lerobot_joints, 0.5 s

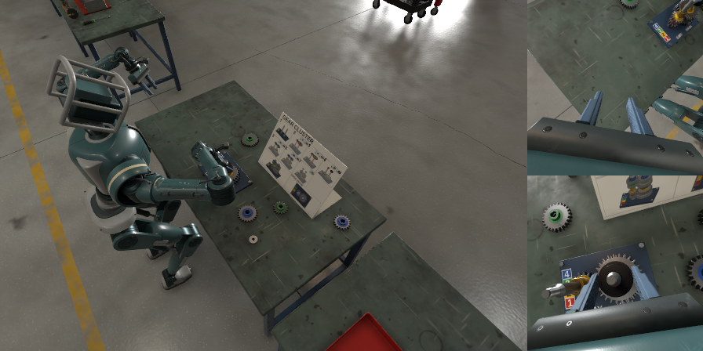R joints 102 46 -114 131 -125 73 93, 432 -157 112, 50 0 -86, 0 -100 1, 56. L joints 109 104 -90 116 -67 85 -36, 340 410 240, 30 -39 -87, -78 -62 1, 43. Torso joints 328. Base. Camera 69 -985 1213, 34 49 -80, 82 -58 -1
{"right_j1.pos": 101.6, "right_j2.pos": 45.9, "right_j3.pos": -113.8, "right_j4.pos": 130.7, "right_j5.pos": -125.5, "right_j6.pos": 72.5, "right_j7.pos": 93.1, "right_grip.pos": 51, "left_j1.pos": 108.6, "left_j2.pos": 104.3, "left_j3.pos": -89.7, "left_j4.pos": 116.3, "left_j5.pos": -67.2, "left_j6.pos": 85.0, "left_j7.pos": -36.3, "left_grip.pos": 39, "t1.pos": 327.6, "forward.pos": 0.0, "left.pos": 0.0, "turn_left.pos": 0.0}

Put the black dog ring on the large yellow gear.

{"right_j1.pos": 98.2, "right_j2.pos": 45.4, "right_j3.pos": -115.1, "right_j4.pos": 129.6, "right_j5.pos": -129.9, "right_j6.pos": 71.5, "right_j7.pos": 94.5, "right_grip.pos": 42, "left_j1.pos": 108.6, "left_j2.pos": 104.3, "left_j3.pos": -89.8, "left_j4.pos": 116.3, "left_j5.pos": -67.2, "left_j6.pos": 85.0, "left_j7.pos": -36.3, "left_grip.pos": 39, "t1.pos": 327.7, "forward.pos": -0.1, "left.pos": 0.1, "turn_left.pos": 0.0}
